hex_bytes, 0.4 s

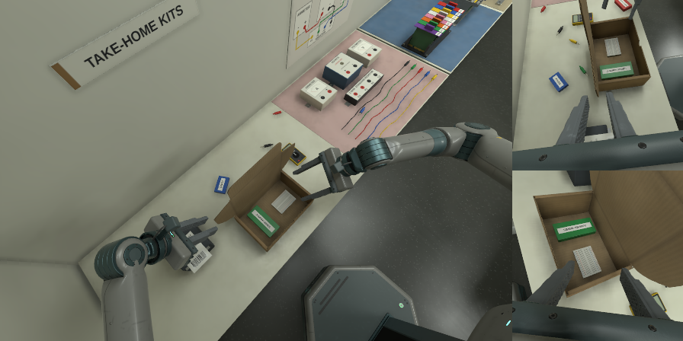R 118 744 288, -63 78 -3, -24 -16 96, 84. L -174 663 136, 39 83 40, 71 0 -70, 32. Base. Camera 867, -5 90 42, 100 5 0

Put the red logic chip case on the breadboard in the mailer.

5298F461D618806AE939A804800802800800800BF4800800800
